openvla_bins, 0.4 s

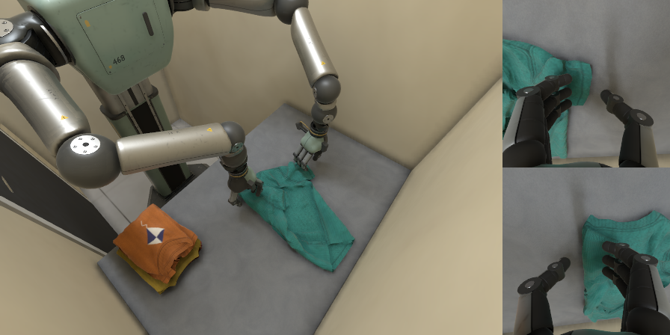R -17 99 827, 14 59 79, 68 -64 36, 49, tips 0 -34 145, 23 33 147, 0 33 147, -23 33 147. L 221 -26 914, -1 62 78, 86 -40 32, 45, tips 0 32 145, 23 -30 147, 0 -30 147, -23 -30 147. Base. Camera 785, -2 -57 -82

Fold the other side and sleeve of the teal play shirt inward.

128 132 138 125 123 131 101 128 128 128 128 128 128 128 128 128 128 128 128 128 133 136 128 128 128 90 128 128 128 128 128 128 128 128 128 128 128 128 128 128 128
